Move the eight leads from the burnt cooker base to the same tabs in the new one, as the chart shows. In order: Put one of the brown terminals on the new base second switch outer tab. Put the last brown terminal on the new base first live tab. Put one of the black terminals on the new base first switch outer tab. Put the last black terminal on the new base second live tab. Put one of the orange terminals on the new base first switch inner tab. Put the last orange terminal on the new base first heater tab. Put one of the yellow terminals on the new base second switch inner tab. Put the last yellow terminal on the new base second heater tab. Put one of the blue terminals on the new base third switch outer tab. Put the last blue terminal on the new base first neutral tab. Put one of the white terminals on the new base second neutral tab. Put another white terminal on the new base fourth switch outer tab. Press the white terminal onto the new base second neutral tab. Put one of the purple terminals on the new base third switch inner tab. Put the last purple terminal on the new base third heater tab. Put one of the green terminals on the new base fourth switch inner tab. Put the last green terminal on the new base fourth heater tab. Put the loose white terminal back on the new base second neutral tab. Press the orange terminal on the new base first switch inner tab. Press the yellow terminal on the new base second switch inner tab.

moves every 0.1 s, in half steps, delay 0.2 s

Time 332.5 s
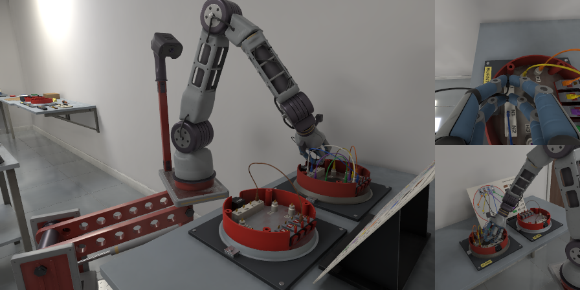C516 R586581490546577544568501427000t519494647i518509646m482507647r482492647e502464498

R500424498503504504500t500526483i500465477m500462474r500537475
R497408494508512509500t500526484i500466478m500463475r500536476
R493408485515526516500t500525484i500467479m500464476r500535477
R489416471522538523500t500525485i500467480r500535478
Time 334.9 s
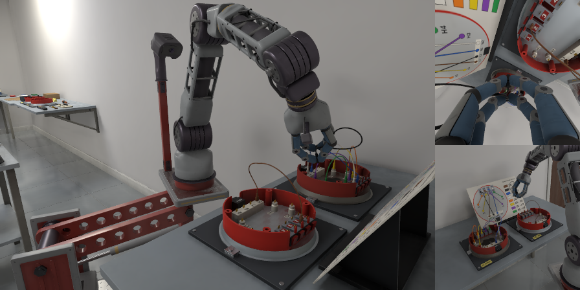C516 R553554406538583540413518545000t518494647i518509646m482507647r482492647e494475465

R492584477515536518500t500530480i500461473m500458469r500541470
R496586490510522510500t500525485i500468480m500465477r500534478
R498570498503510506500i500467479m500464476r500535477
R500550500t500524486i500469481m500466478r500533479
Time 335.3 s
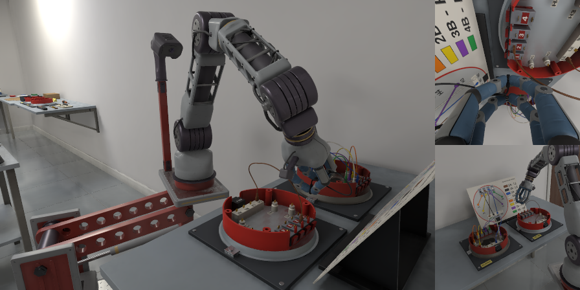C516 R551571400537584540427499569000t518494647i518509646m482507647r482492647e496481456

R500526500
hold
R500500500
hold
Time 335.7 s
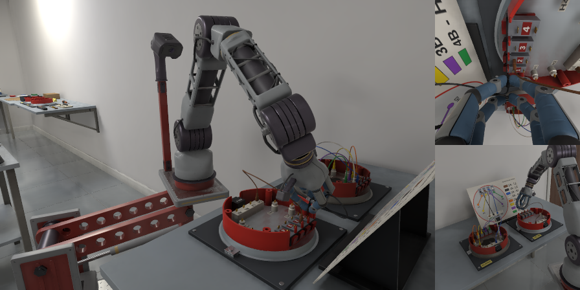C516 R551578400537584539428499570000t518494647i518509646m482507647r482492647e497483454

hold
R498504511500502498500
R495510519500504498500
R500514522498504498500
R506516521500504498500
R506516513
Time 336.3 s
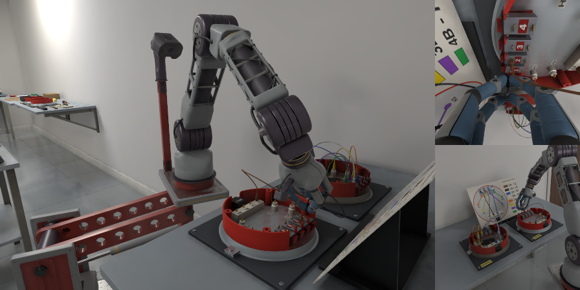C516 R551579402539584539430500571000t518494647i518509646m482507647r482492647e496481456

R505514505
R505510503
R502506502
R500504502
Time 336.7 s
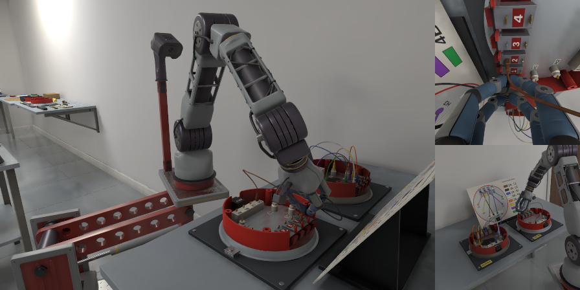C516 R552583405540583538431500572000t518494647i518509646m482507647r482492647e497481456

R498504502
R498502500
R497502496
R499502496t500527483i500465477m500462474r500537475
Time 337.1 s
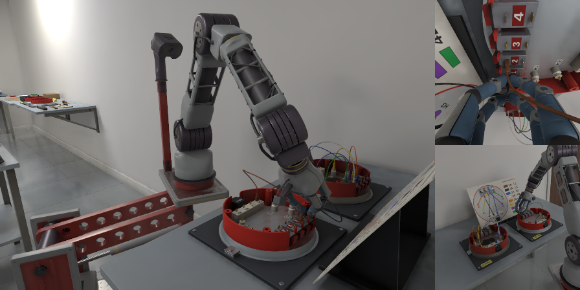C516 R552584405540583538431501572000t518494647i518509646m482507647r482492647e497481456

R504500497t500524486i500469481m500466478r500534479
Rt500527483i500465477m500462474r500537475
Rt500524486i500468481m500466478r500534479
Rt500527483i500465477m500462474r500537475
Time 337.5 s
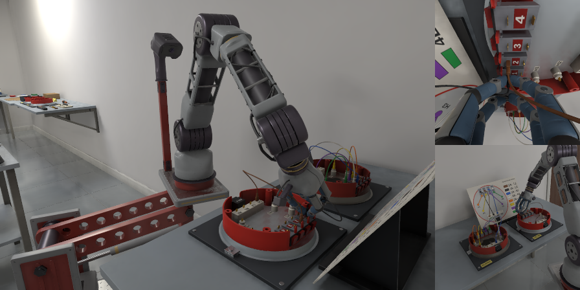C516 R552584405540583538431500572000t518494647i518510646m482507647r482492647e497482456

Rt500529481i500461474m500459470r500540471
Rt500532478i500458469m500456465r500543466
R498500502
R497500505m500456466r500543467
R497500505t500530480i500461473m500459469r500541470
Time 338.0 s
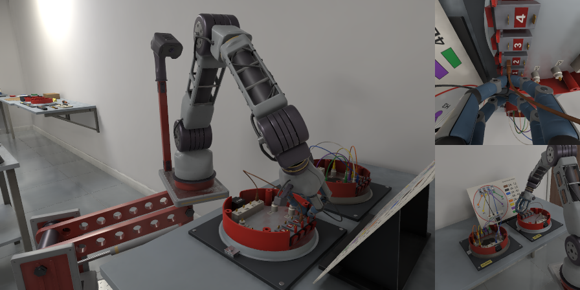C516 R552584405540583538431500572000t518494647i518509646m482507647r482492647e497482456

Ri500460472m500458468r500542469
Rt501532478i500459470m500456466r500543467
hold
R498502502t501533477i500458468m500455464r500544465
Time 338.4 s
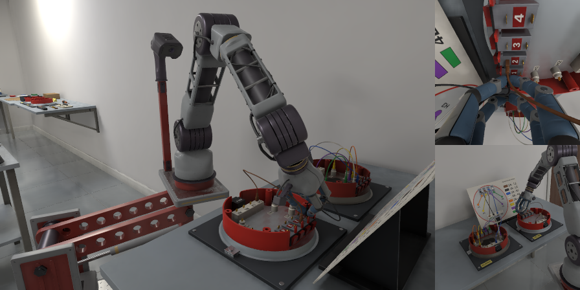C516 R552583405540583538431501572000t518494647i518509646m482507647r482492647e497481456

R498508502503498504500i500457467m500454463r500545464
R498516502505496505500t500533476
R500522502
R499522504
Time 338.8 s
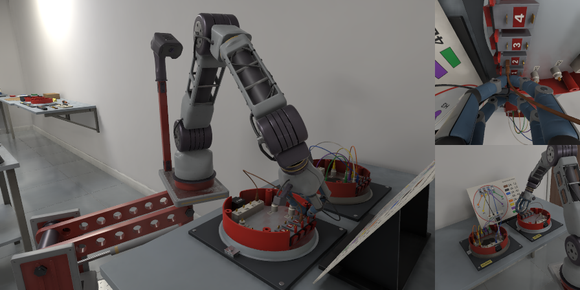C516 R552584405539584539430500571000t518494647i518509646m482507647r482492647e497482455

R499518504
R499516506502500502500
R499516506
hold
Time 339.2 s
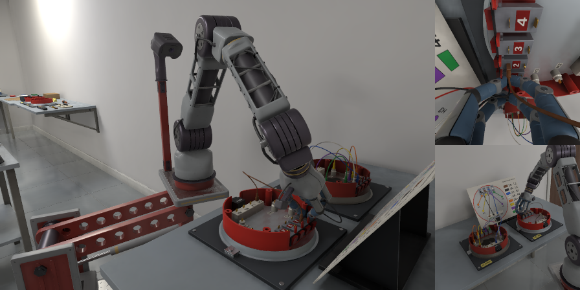C516 R552585405538584539429499571000t517495646i518509646m482507647r482492647e498483455

R499508504
R497502505
hold
hold
R498502502t501517490i500473484
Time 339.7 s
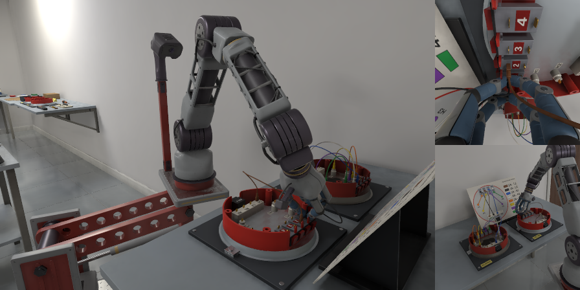C516 R552585405537584540429498571000t518494646i518509645m482507647r482492647e498483455

Rt500489500i500508499m500469481r500531482
Rt500485499
Rt500485499i500508499
Rt500490500i500510500r500531481
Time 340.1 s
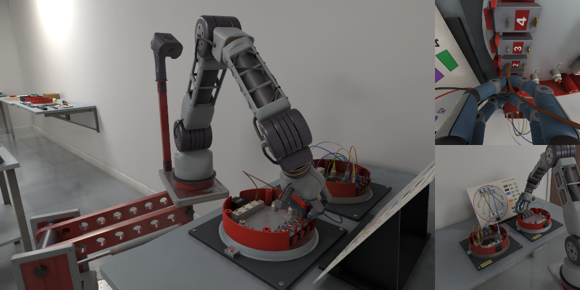C516 R552585405537584540429498571004t518490646i518510644m482507647r482492647e498483455

Rt500503501i500504501
hold
hold
hold
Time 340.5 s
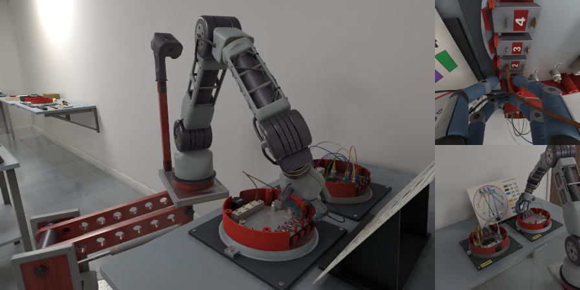C516 R552585405537584540429498571020t518480646i518517644m482507647r482491647e498483455

hold
R498498500500500498500
R498494500497498496500
R498494500
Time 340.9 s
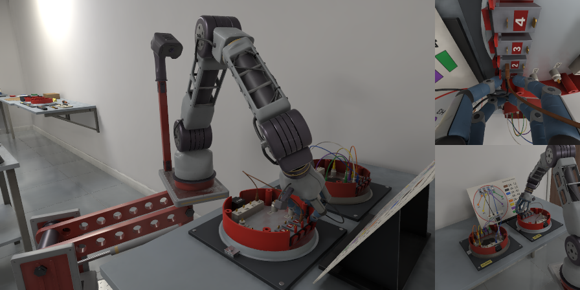C516 R552585405537584540429498571017t518484646i518517644m482507647r482491647e498483455

R498496500500500498500t500505500i500499501
hold
R500500500
Rt501504500i500492501m500479489r500521489
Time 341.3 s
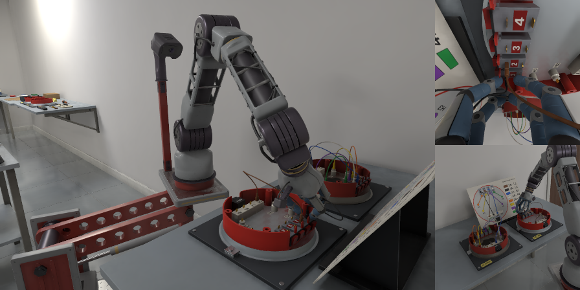C516 R551584405539583540429500570014t518488646i518517646m482507647r482491647e497482455

Rt501506500i500491501
Rt502508500
Rt502510499
Rt502510497
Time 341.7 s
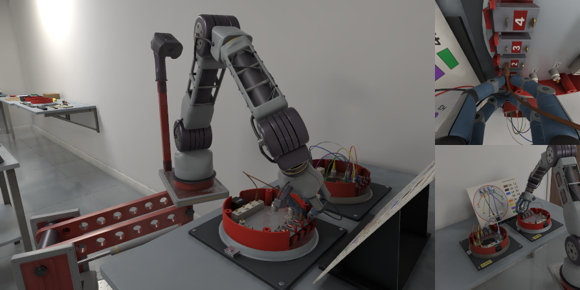C516 R551584405539583540429500570003t519491648i518510647m482507647r482491647e497482455

Rt501510496i500495498
Rt499508494i500492497
hold
hold
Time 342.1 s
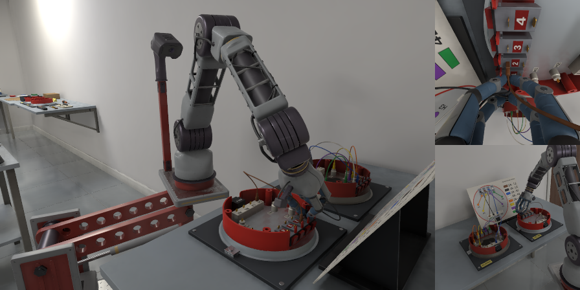C516 R552584405539583539429500570002t520493648i518511648m482507647r482491647e497482455

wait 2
Rt500507497i500487494m500487494r500514494
Rt500521488i500467479m500468479r500533479
Rt500533476i500453461m500453460r500548460
Rt500536472i500451455m500450453r500551453
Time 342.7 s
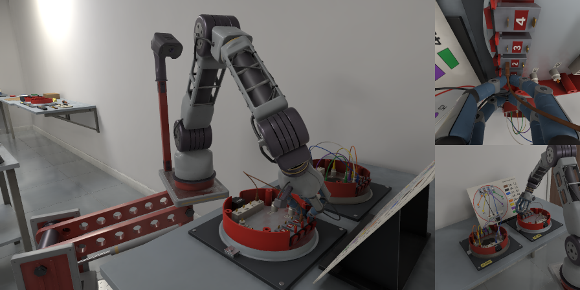C516 R551584405539583540429500570001t519492646i518509647m482507647r482491647e497482455

Ri500452456m500451454r500550454
Rt500535473i500452457r500550455
R498498500500500502500t500537471i500450453m500450451r500552451
R500498500505496505500t500538470i500449450m500449448r500553448
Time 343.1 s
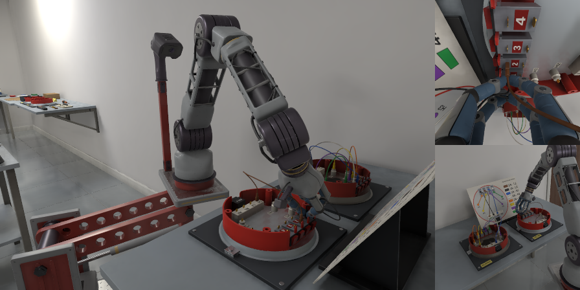C516 R552585405539583540429500570000t518494645i518508646m482506646r482492647e497482455

R500500500510494510500t500538469i500448449m500448447r500553447
R500506502
R501514504503498504500
R501518504
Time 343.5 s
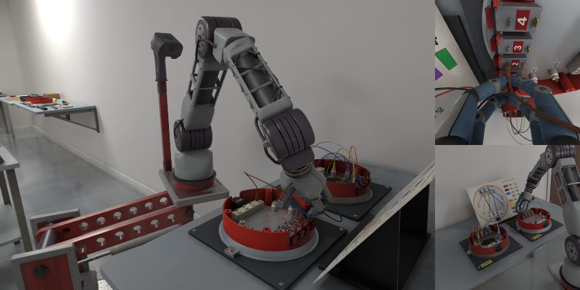C516 R552585405534583544427494568000t518494645i518508646m482506646r482492647e499485453

R501520504
R499520504
hold
hold
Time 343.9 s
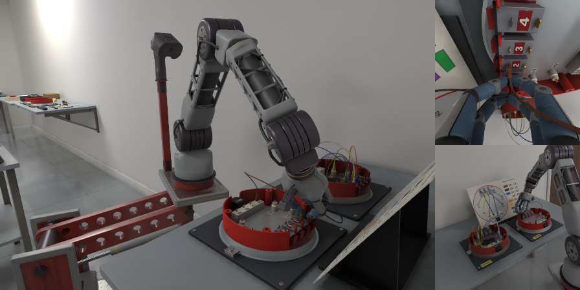C516 R552585405533584544427493568000t518494645i518509646m482506646r482492647e499485453

R499518504
R499508504
R498500502
R498498502
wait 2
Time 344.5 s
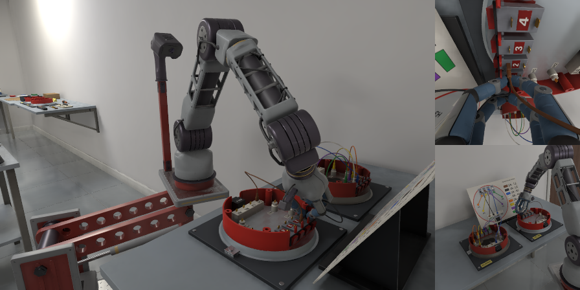C516 R552585405533584544427493568000t518494645i518509646m482506646r482492647e499485453

R498500502502500500500t500506495i500476485
Rt500487499i500511499
Rt500484498i500511498
R500500500t500486498i500512498
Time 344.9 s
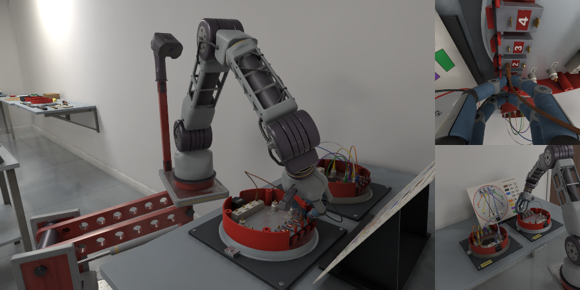C516 R552585405533583545427493568002t518490644i518507645m482506646r482492647e499485453

Rt500499501i500508501
Rt500508501i500500502
hold
Rt500508500i500492502
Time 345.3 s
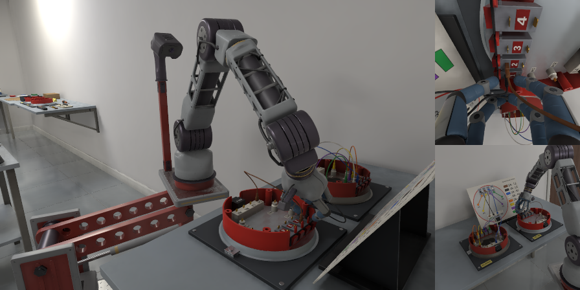C516 R552585405533583545427493568020t518482644i518518644m482506646r482492647e499485453

Ri500489501
Ri500493502
Rt500502500i500500501
Rt500503500i500504500
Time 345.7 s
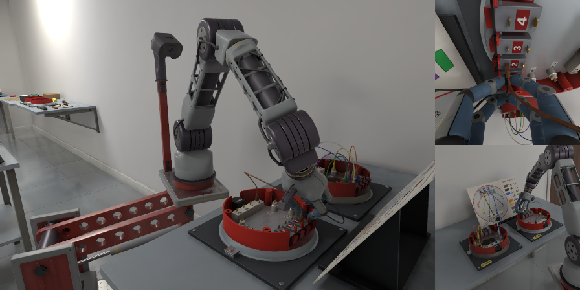C516 R552585405533583545427493568005t518489644i518510647m482506646r482492647e499485453

Rt500500503i500507500
Rt500498504
Rt501496504
Rt501494503
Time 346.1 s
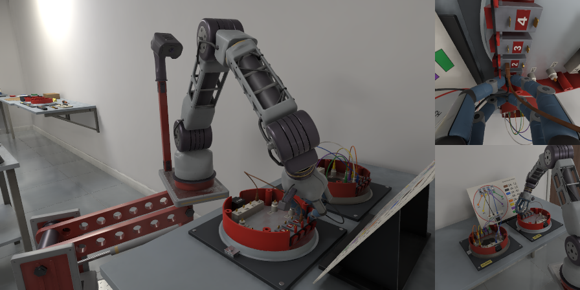C516 R552585405533583545427493568010t518489647i518515647m482506646r482492647e499485453

Rt501493502
Rt501492500
hold
hold
hold
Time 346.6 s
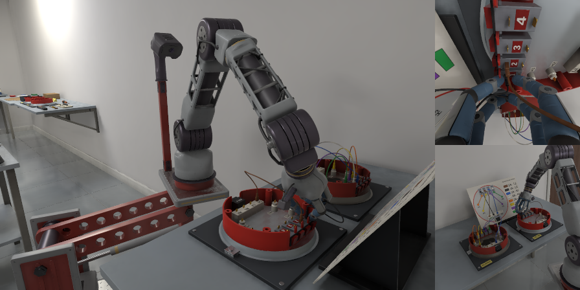C516 R552585405533583545427493568014t519486648i518516647m482506646r482492647e499485453

Rt499505499
Rt499509498i500501501
Rt499509498i500502502
Rt499506498
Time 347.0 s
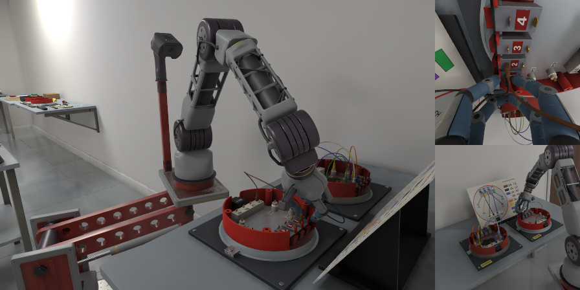C516 R552585405533583545427493568016t519484647i518515647m482506646r482492647e499485453

Rt499507497i500503501
R498496500t500508496
R496490501
R495486497t501497501i500500499
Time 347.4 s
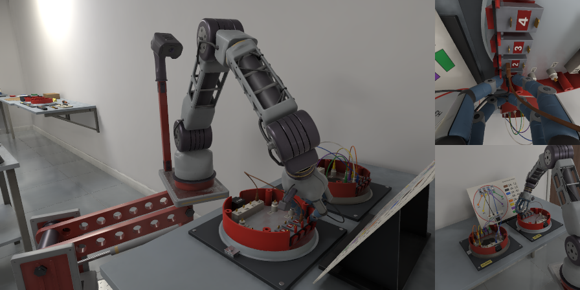C516 R552585405533583545427493567011t518490645i518516648m482506646r482492647e499485453

R493486495t501493503
R491486493t501491504
R492486489t500497501
R497486484t499502499
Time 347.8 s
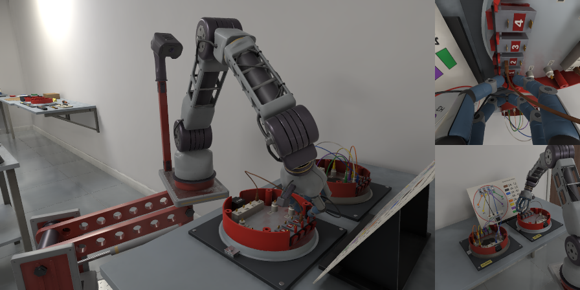C516 R550582404533583545427493567016t519485647i518516647m482506646r482492647e498484453

R503484481
R504490487
hold
hold
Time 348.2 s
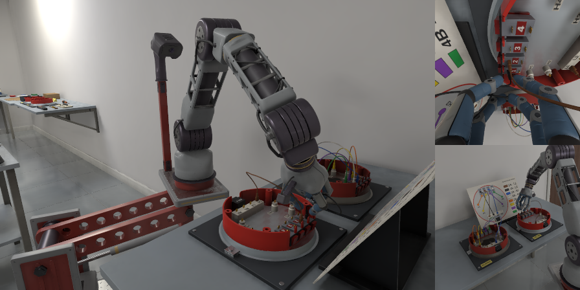C516 R550579401533583545427493568014t518486647i518516647m482506646r482492647e498485452

Rt500506500i500492499
hold
hold
hold
hold
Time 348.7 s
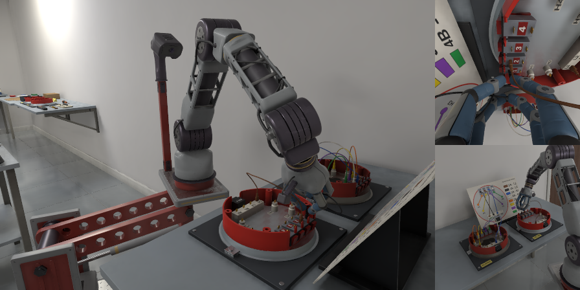C516 R550579401533583545427493568002t518492647i518509646m482506646r482492647e498485452

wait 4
R500474500
R500448500
R498432500497492494500
R498430502494482489500
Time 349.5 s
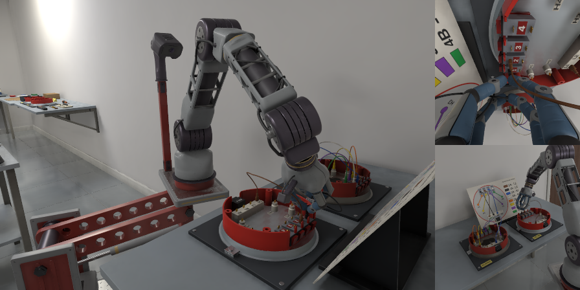C516 R550575401533583545427493568000t518492647i518508646m482506646r482492647e497483454

R495434505486470480500
R491446508481458473500
R487454508478448467500
R484462513478444465500
